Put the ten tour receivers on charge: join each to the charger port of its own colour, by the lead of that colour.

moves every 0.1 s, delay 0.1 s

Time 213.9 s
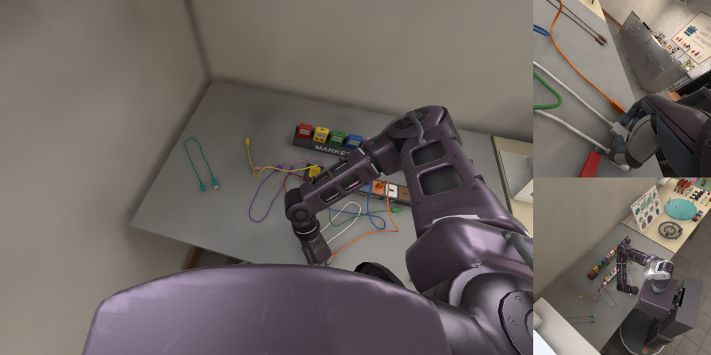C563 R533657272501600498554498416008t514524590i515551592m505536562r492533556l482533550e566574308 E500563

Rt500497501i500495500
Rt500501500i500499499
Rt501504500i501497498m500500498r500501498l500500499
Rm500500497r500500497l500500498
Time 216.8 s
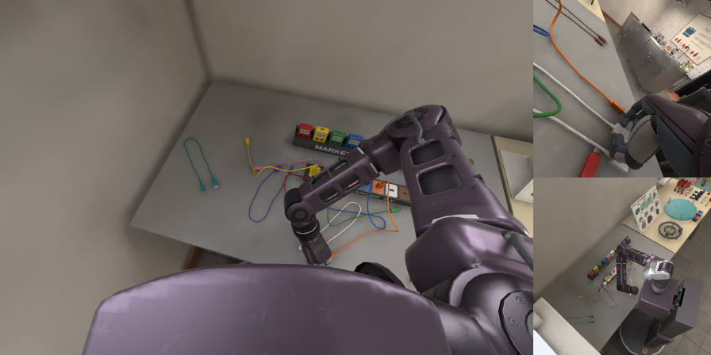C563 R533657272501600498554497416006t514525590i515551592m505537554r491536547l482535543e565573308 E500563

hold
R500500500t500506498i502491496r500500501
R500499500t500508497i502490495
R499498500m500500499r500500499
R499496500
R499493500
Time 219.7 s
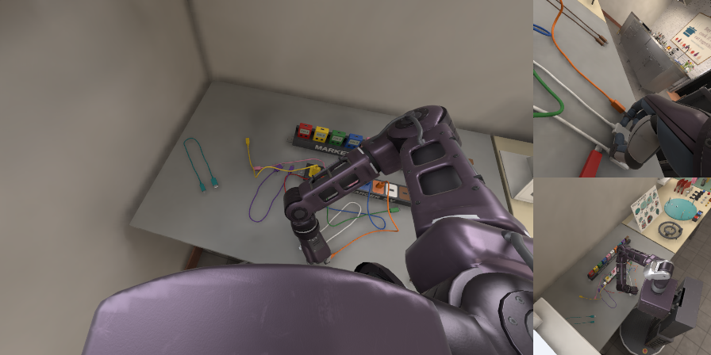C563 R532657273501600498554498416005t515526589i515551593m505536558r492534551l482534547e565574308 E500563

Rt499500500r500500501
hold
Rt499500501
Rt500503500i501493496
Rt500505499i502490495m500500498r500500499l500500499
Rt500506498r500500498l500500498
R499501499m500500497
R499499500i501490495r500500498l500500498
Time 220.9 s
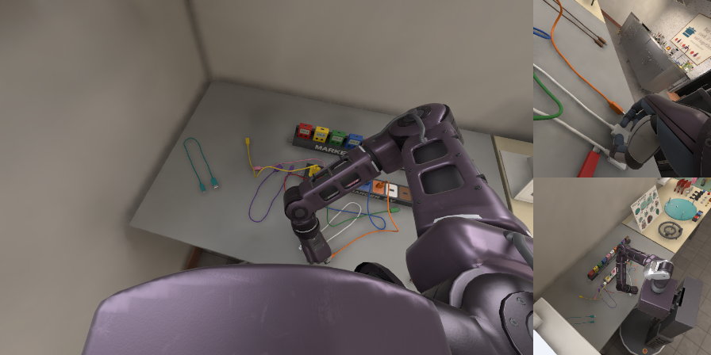C563 R532654272501600498554497416006t514525590i515550592m506536554r492535548l482534544e566572308 E500563

R500486499
R499489500
R499494500
hold
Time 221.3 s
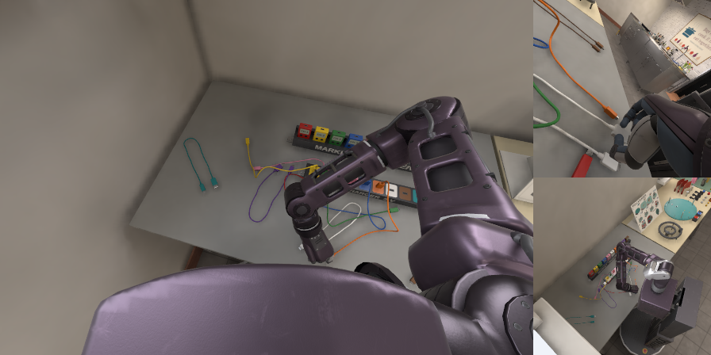C563 R532650272501600498554498416006t514525591i515550592m505537554r492536548l482535543e567570309 E500563

hold
R501500499
R510498501t500509496i502489494m500500499
R522496503e519488495
R533495504e528483491
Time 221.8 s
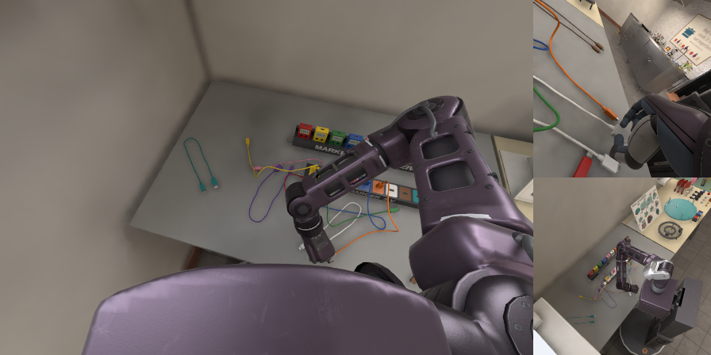C563 R534650273501600498554497416006t514525591i515550592m505537553r492536548l482535543e569569308 E500563

R538495505t501510495r499500499
R540494506
R541493506
R541493507500502500500
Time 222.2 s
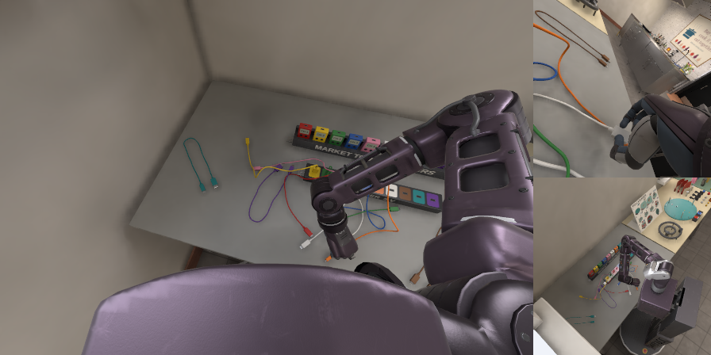C563 R550648275501600497554497416006t514525591i515550592m505537553r491536547l482535543e584560301 E500563

R541493507500506500500
R538493507499517501500
R534494506499528502500
R531494507499534503500e537495450
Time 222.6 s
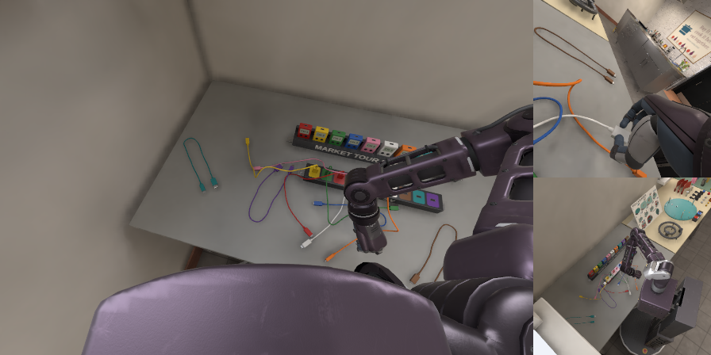C563 R564645277499600497545497411006t514525591i515550592m505537553r491536547l482535543e595554292 E500563

R529494507499536503500
R526495506499535503500e524501455
R524496507500536503500e519502458
R523496508500536503500e514503464
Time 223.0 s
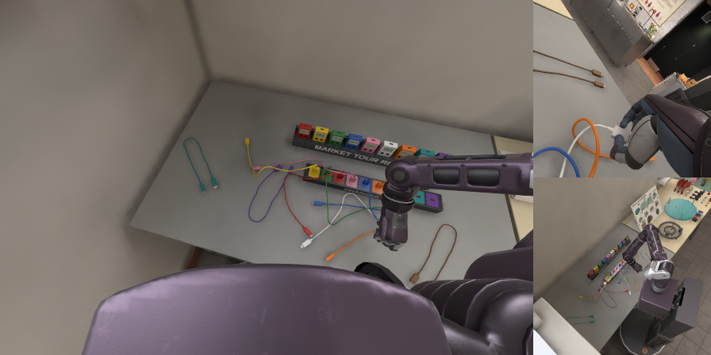C563 R576643280493600497499497400006t514525591i515550592m505537553r491536547l482535543e608553273 E500563

R522496509500536504500e511502467
R520496512501535504500t502511495i502489494
R519497514502535503500
R517498516502535502500
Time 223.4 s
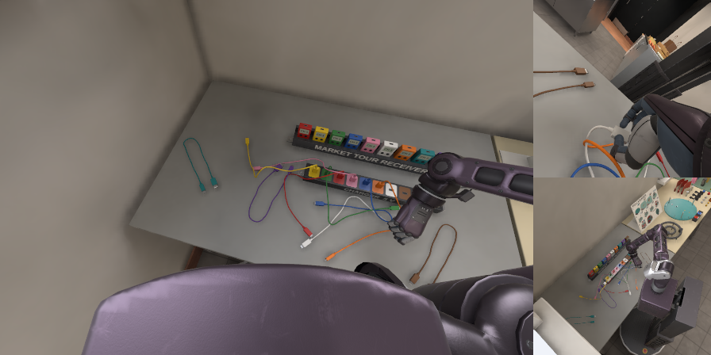C563 R585642284487599502452496412006t514525591i515550592m505537553r491536547l482535543e612554260 E500563

R516499518503536502500
R514499519503535502500
R512500520504535502500
R510500522504535502500
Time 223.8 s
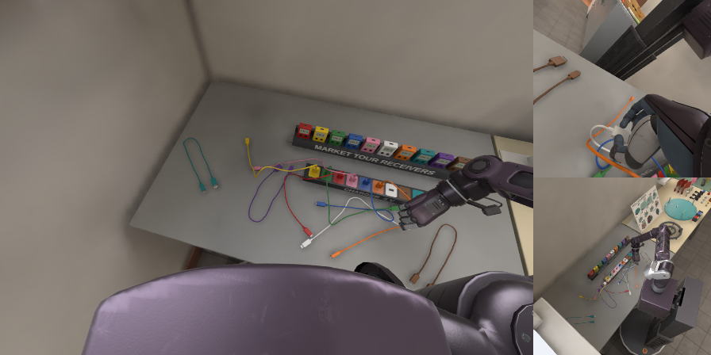C563 R592641291487599511417496445006t514525591i515550592m505537553r491536547l482535543e614554254 E500563

R509500525504536502500
R509501527504536501500
R509501529504535500500
R509502532504530500500
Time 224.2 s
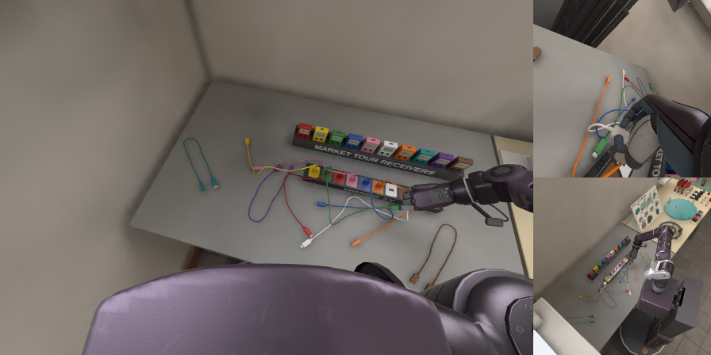C563 R596641302493597521401495491006t514525591i515549592m505537553r491536547l482535543e614554250 E500563

R508503537503525500500
R506504540502515500500
R504506540e492514527
R502509530e492518523
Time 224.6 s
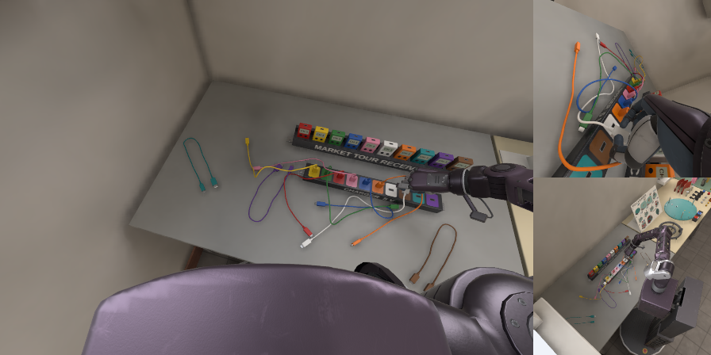C563 R600643316501597526403494525006t514525591i515549592m505537553r491536547l482535543e613555255 E500563

R500512517e493516515
R500508507
hold
hold
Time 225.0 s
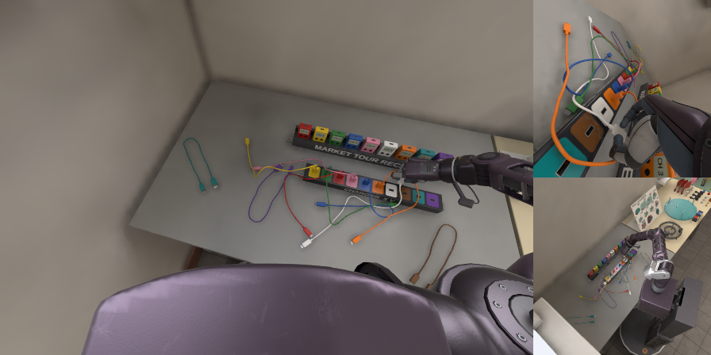C563 R601647324501597526403494526006t514525591i515549592m505537553r491536547l482535543e611561262 E500563

hold
hold
hold
hold
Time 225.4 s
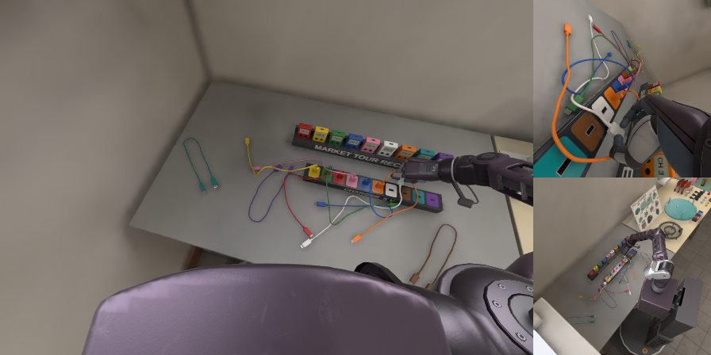C563 R601647324501597526403495526006t514525591i515549592m505537553r491536547l482535543e611561262 E500563

R499503499
R499506499t501510495i502490495
R499507499t501508496i502492496
R499506499
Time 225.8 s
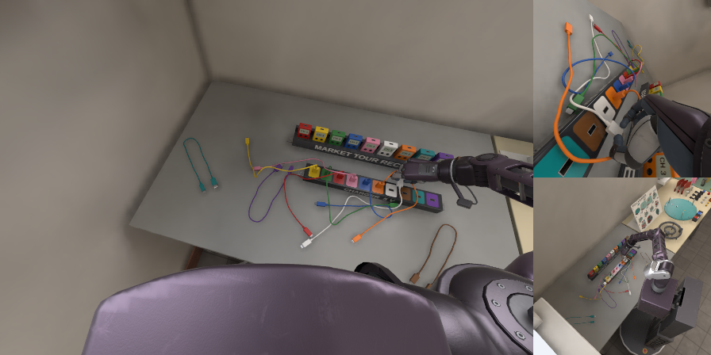C563 R601648324501596526403494526006t514525591i515549592m505537553r491536547l482535543e611562262 E500563

R499506500t501507497i501493497e498508499
R500507501
R500508500t501506498i500494497m500500501
R499508500r500500501
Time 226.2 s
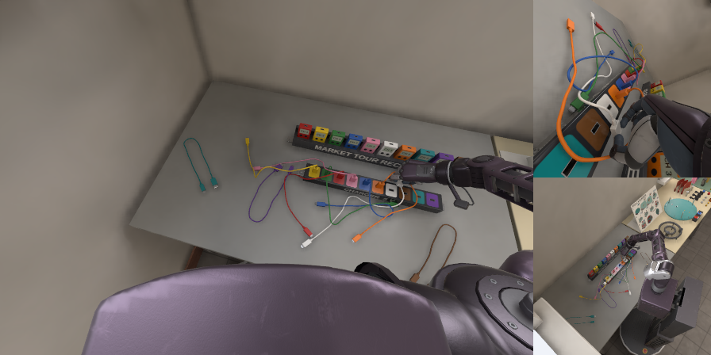C563 R601650325501596526403494526006t514525591i516550593m505537553r491536547l482535543e610564263 E500563

R499507498t501505498l501500501
R498506497m500500501e499506497
Ri501494497r500500501e500507497
R499502497m500500501
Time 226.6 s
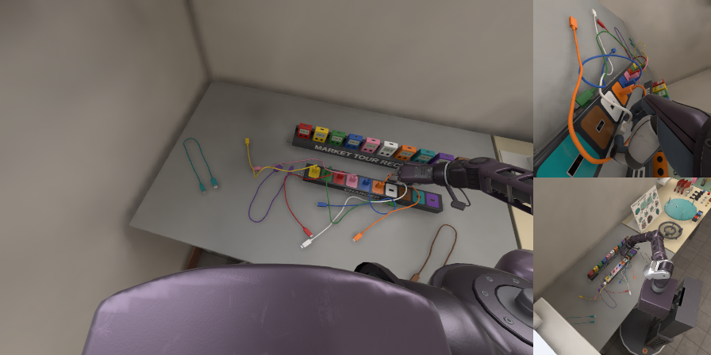C563 R601652324501596526403494525006t513525591i515550593m505537554r491536548l482535544e609566263 E500563

R499501497
R499501497m500500501l500499501
hold
hold
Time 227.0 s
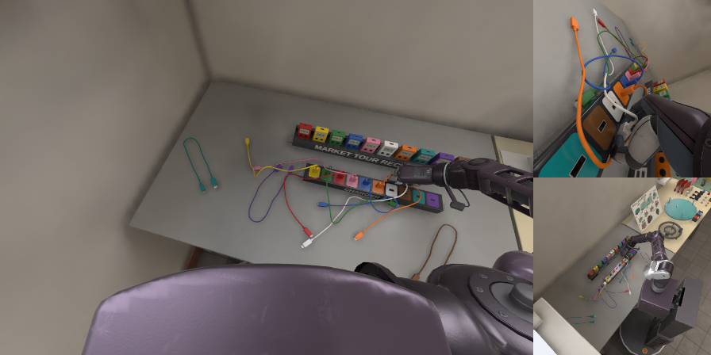C563 R601653324501596526403494526006t513525591i515550593m505537555r491536549l482535544e609567262 E500563

R499499497
R499490498499501500500t502507497i502492496
R499481498497500500500t502510496i502489494m500500499l500501499e504493493
R497477491489500503500r500500499
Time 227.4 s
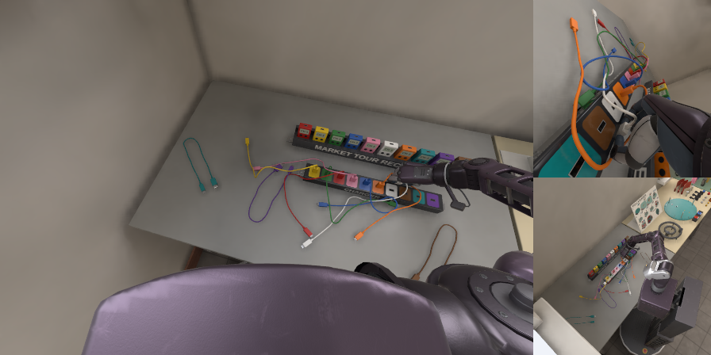C563 R601652324501597526404494526006t513525591i515550593m505537555r491536549l482534545e610566262 E500563

R494481482480500505500m500500498
R492489475474500507500l500500499
R491496470471500508500
R490501468472500508500
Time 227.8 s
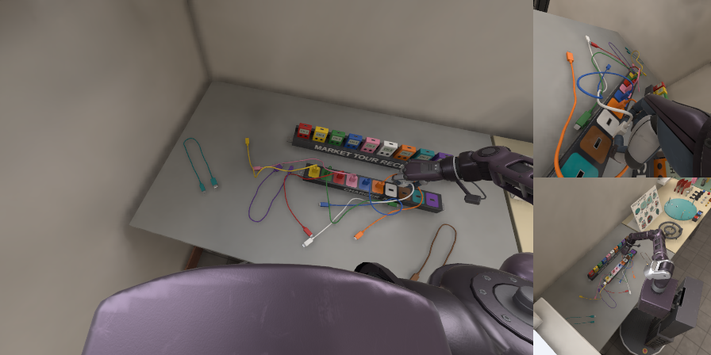C563 R599645318496600504404495527006t514525591i515550593m505537553r491536548l481535544e611564261 E500563

R490504469477500507500
R493510479486500504500
R496514490
R499512499
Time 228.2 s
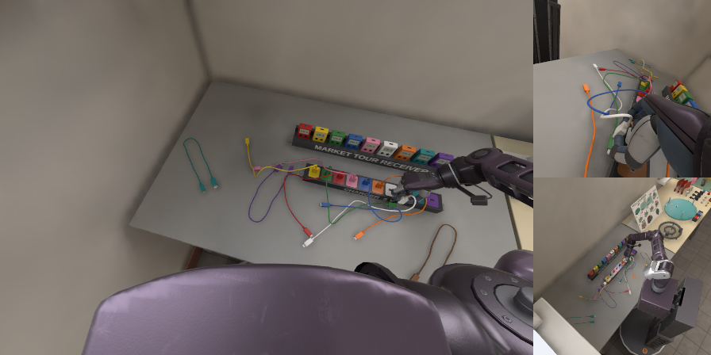C563 R596647305486595473404495529006t514525591i515550593m505537553r491536548l481535543e609566264 E500563

R500506504502500499500
R501500506508500497500
R500497506514499496500
R501496506518500495500
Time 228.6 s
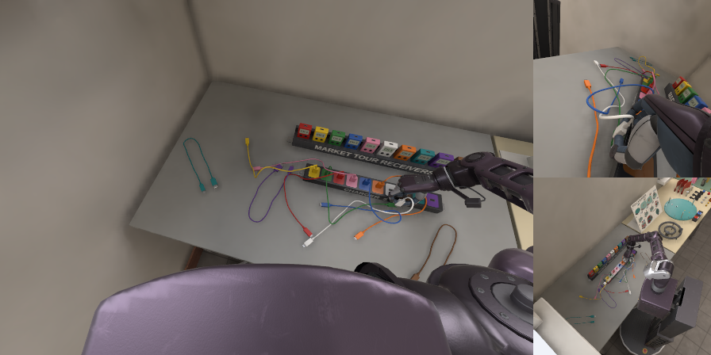C563 R596650306488596476404495529006t514525591i515550593m505537553r491536548l481535543e608568264 E500563

R501496505519500495500
R500497504518500495500
R500499503515500496500
R500499502509500497500
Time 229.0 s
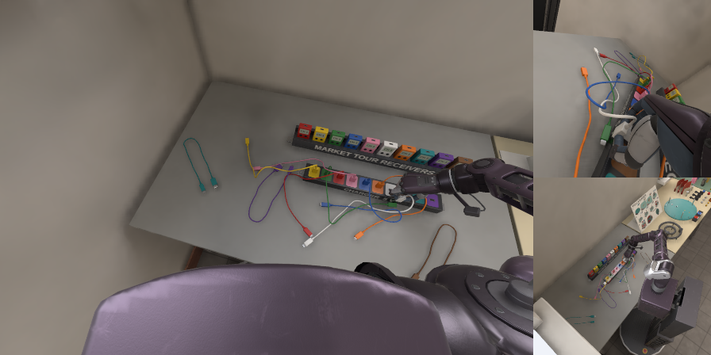C563 R597649309494600500404495527006t514525591i515550593m505537553r491536548l481535543e612563257 E500563

R500499501504500499500
R498498499
R498497498
R498493498498500500500
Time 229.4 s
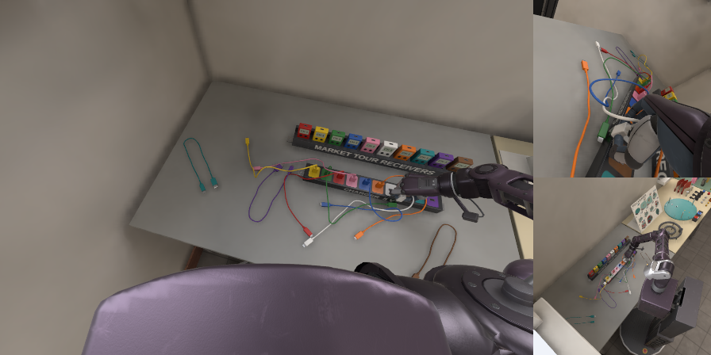C563 R597649310497600508404494527006t515525591i515549592m505537553r491536548l481535543e613562254 E500563

R499491499496500501500
R499493500
hold
R499499500
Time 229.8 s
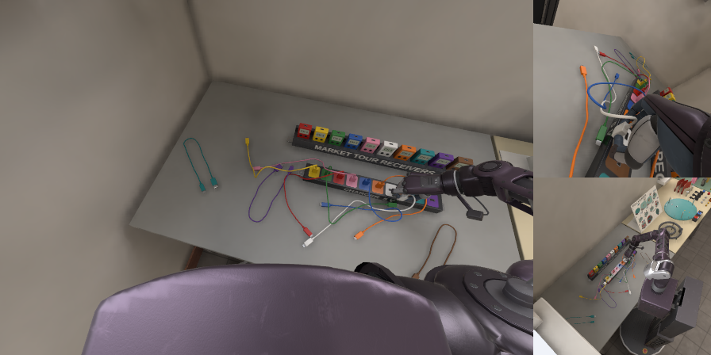C563 R597646309496600505404495527006t514525591i515549593m505537553r491536548l481535543e613561254 E500563

hold
hold
hold
R495493513498500500500
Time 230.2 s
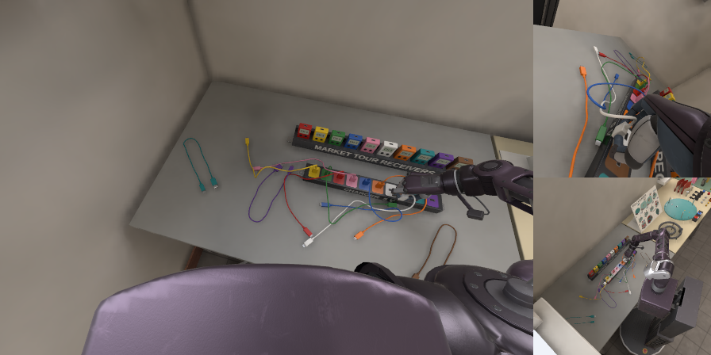C563 R597646309496600505404494527006t514525591i515549593m505537553r491536548l481535543e613561254 E500563

R491489524496500501500t501516492i503485491l501500500
R491492524t502521488i504480486
R493499515i505480486
R496502507t503522487i504480485r500501499
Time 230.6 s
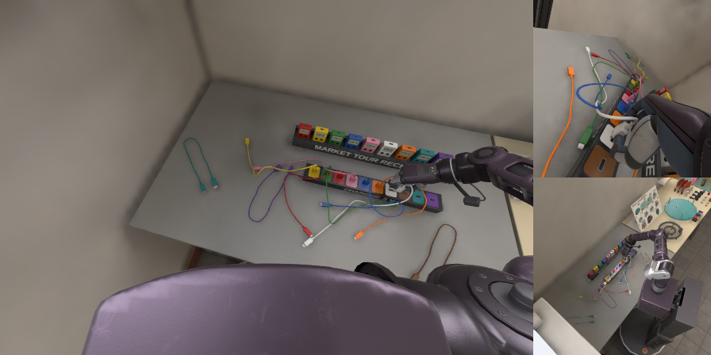C563 R595643316495600501404494527006t514525591i516549593m505537553r491536548l482535543e612563258 E500563

hold
hold
hold
hold
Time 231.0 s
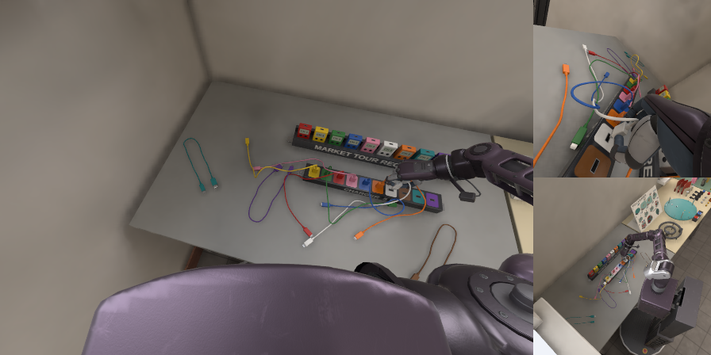C563 R594644318495600501404494527006t514525591i515549593m505537553r491536547l482535543e611564260 E500563

hold
R499503501502504497500
R500506502504507496500
R500507501503507496500
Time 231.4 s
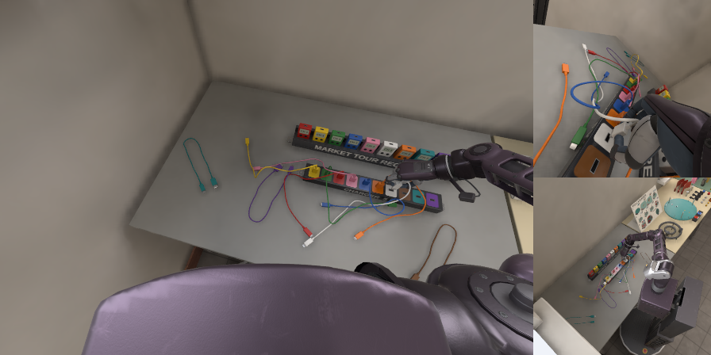C563 R594644318496600502404495529006t514525591i515549593m505537553r491536547l482535543e611564260 E500563

R500506500
R499505500e499499503
R499505500
R499504500
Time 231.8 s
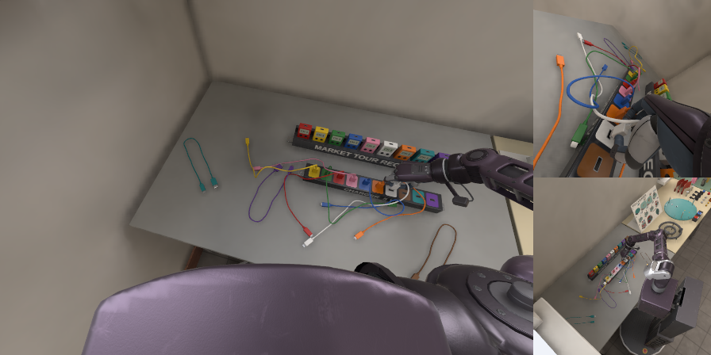C563 R594647318499600505406497535006t514525591i515549593m505537553r491536547l482535543e611563259 E500563

R499504499
R499504500500497499500
R500504500500496499500
R500504499499499499500
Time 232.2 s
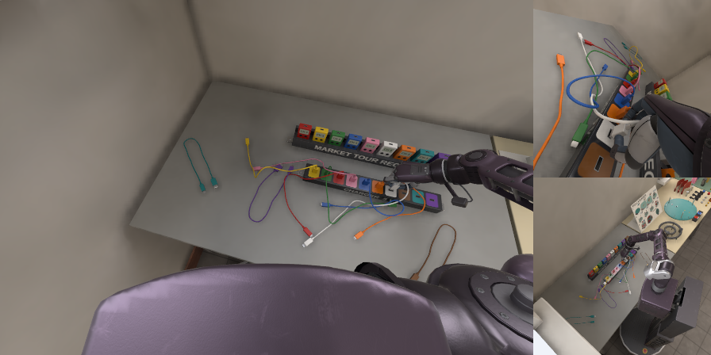C563 R595647319499600506406497534006t514525591i515549593m505537553r491536547l482535543e611563260 E500563

R499503497499502499500
R497503497499504499500
R496503498499504499500
R496503501500501499500
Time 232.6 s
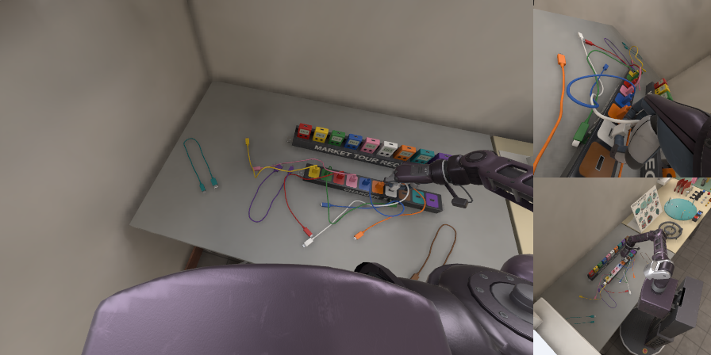C563 R595647318499600506406497535006t514525591i515549593m505537553r491536547l482535543e611563259 E500563

R497504502500497499500
R498504502
R499504501
R499505501
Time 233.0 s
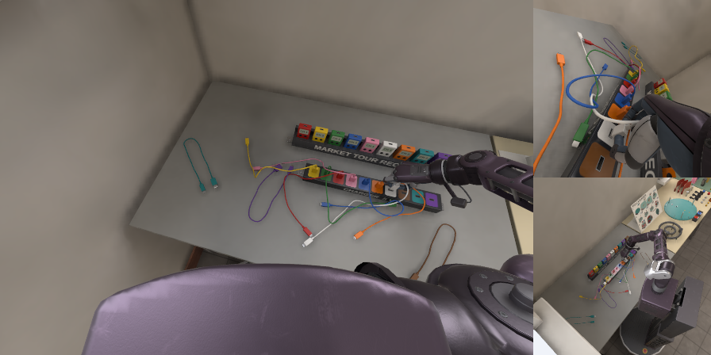C563 R594647319498600506406496535006t514525591i515549593m505537553r491536547l482535543e611564260 E500563

R498505500
hold
R497506500
hold
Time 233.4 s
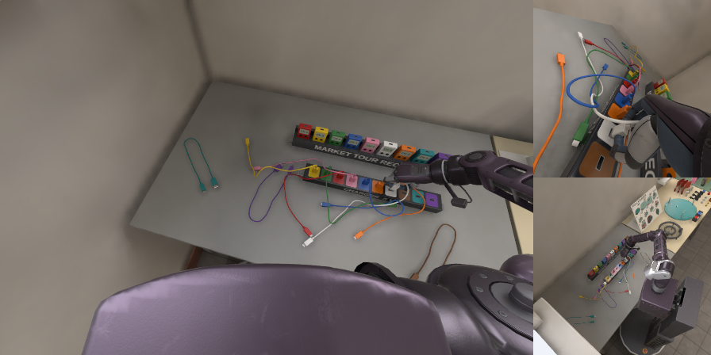C563 R595648319498600506406496534006t514525591i515549593m505537553r491536547l482535543e611564260 E500563

hold
hold
R498505500
R498503500
R498502500
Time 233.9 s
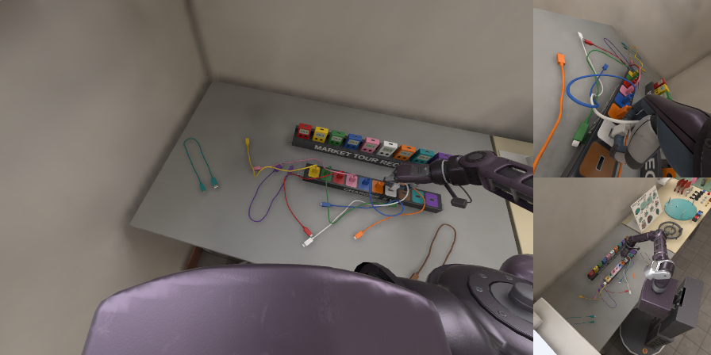C563 R595648319498600506406496534006t514525591i515549593m505537553r491536547l482535543e611564260 E500563

R497502500499499499500
R497502502499497499500
R497502503499495499500
R496502503499498499500
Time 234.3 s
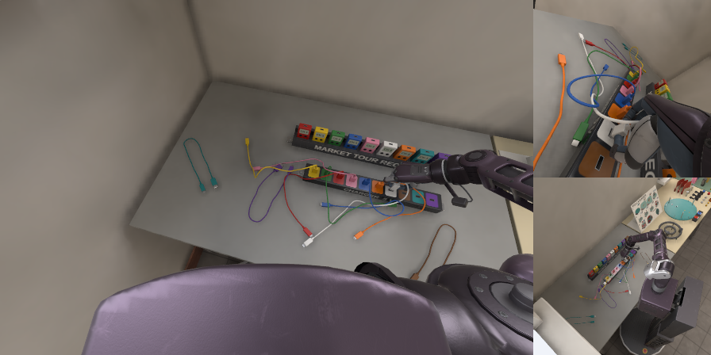C563 R594647319498600505405496532006t514525591i515549593m505537553r491536547l482535543e611564260 E500563

R495502502500503499500
R495502501500506499500
R495502500500506499500
R495502499499502499500
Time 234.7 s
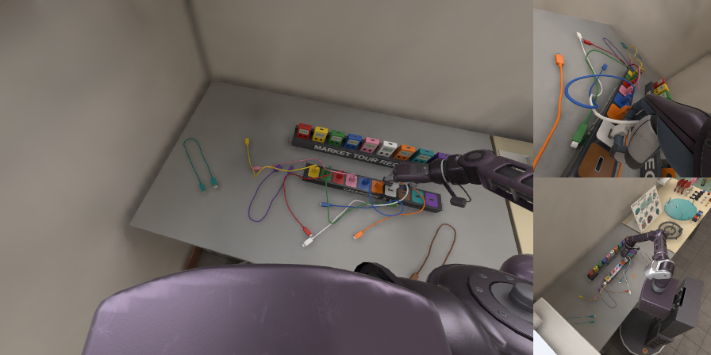C563 R594647319498600506407496536006t515525591i515549593m505537553r491536547l482535543e611564260 E500563

R496503499499496499500
R497503499499493499500
R497503498500493499500
R498503498500497499500
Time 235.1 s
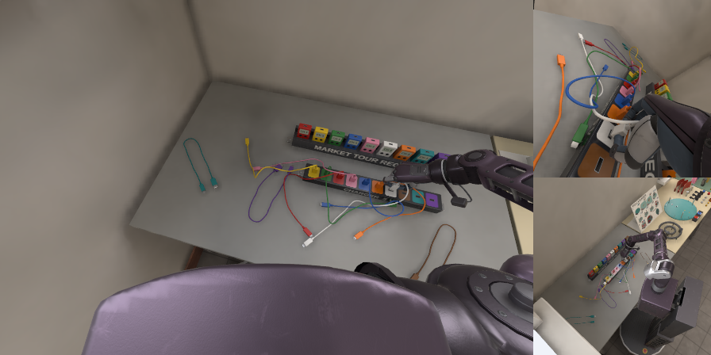C563 R594647318498600506406496533006t515525591i515549593m505537553r491536547l482535543e611564259 E500563

R499503498499502499500
R500503499499506499500
R500503500499506499500
R500503502499502499500
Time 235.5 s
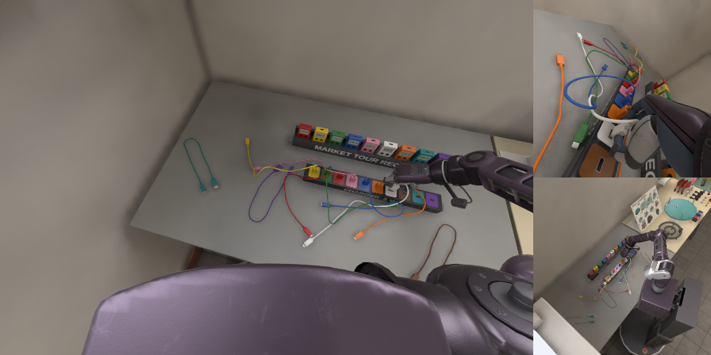C563 R595647318498600506407496536006t514525591i515549593m505537553r491536547l482535543e611564259 E500563

R499502502500496499500
R498502503500493499500
R497502502500493499500
R497502501499498499500
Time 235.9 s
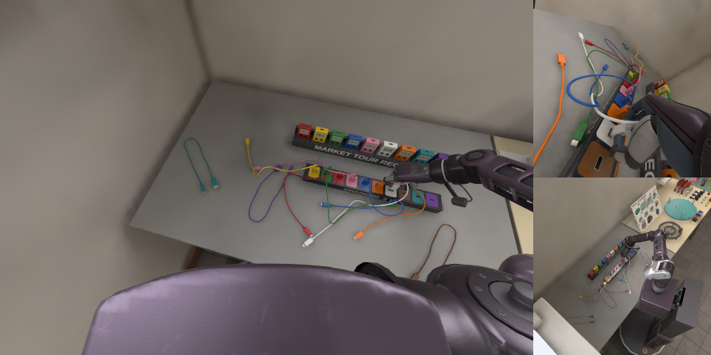C563 R595647319498600506405496532006t515525591i515549593m505537553r491536547l482535543e611564260 E500563

R497503499499503499500
hold
R498504499
R498505500500500499500
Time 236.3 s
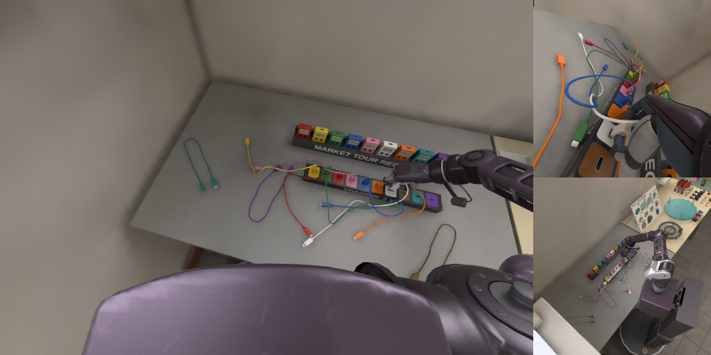C563 R594647319498600505406497534006t514525591i515549593m505537553r491536547l482535543e611564260 E500563

hold
R497506500
hold
R497506500
hold
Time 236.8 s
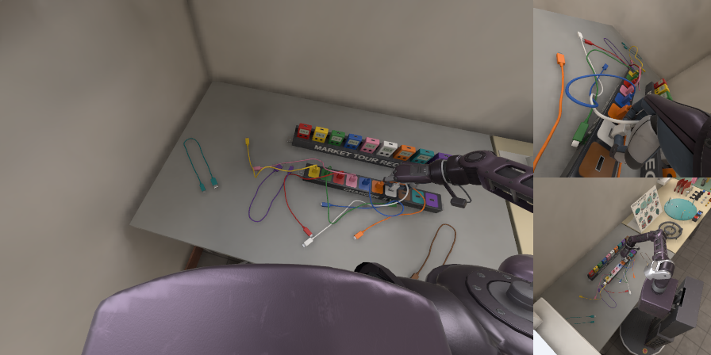C563 R594648319498600506406496534006t514525591i515549593m505537553r491536547l482535543e611564260 E500563

hold
R497503500
R497501500t503521488i505480486
R497499500
R497497500t502520489i504481487
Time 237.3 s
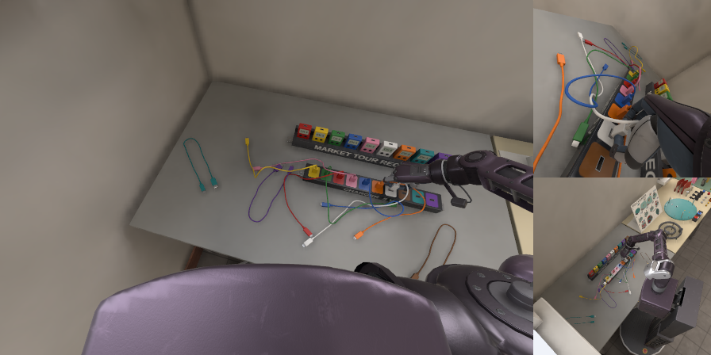C563 R594647318498600506406496534006t514525591i515549593m505537553r491536547l482535543e611564259 E500563

R498495500
R498495500
R498496501
R498497501
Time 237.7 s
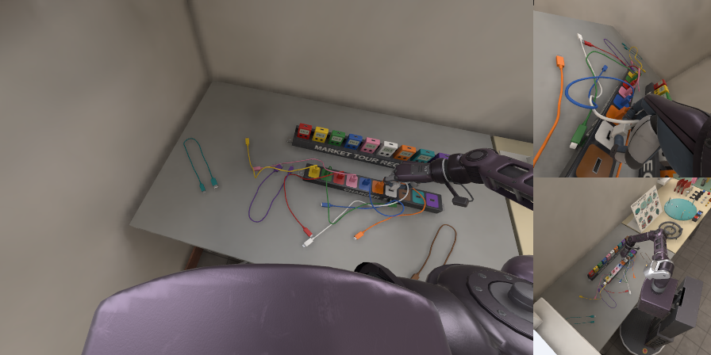C563 R594646318499600505406497534006t514525591i515549593m505537553r491536547l482535543e611563258 E500563

hold
hold
R499499500
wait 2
R501501498506502508500
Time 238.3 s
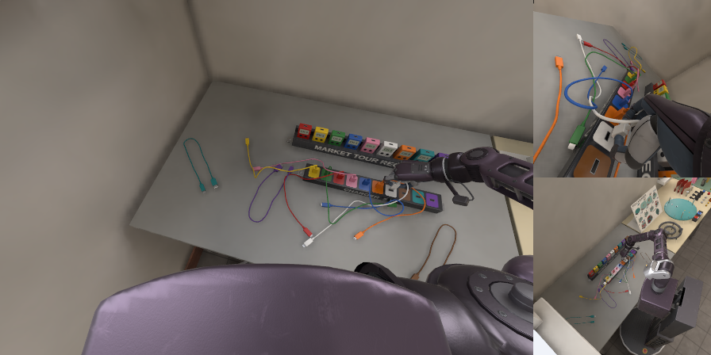C563 R594645319499600505406497534006t514525591i515549593m505537553r491536547l482535543e611563258 E500563

R503502497511503514500t503522487i504479485
R504502498509503511500
R501502499505501505500i504479484
R499502500501500501500
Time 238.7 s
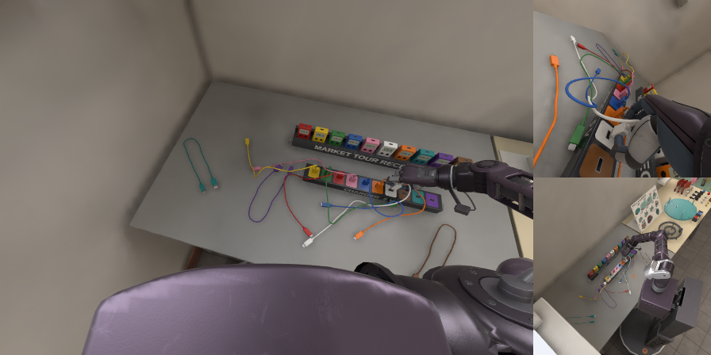C563 R595646318486598516409481536005t514525591i515549593m505537553r491536547l482535543e611565257 E500563

R499502500
R499502500
R499502500
R500501500500498500500
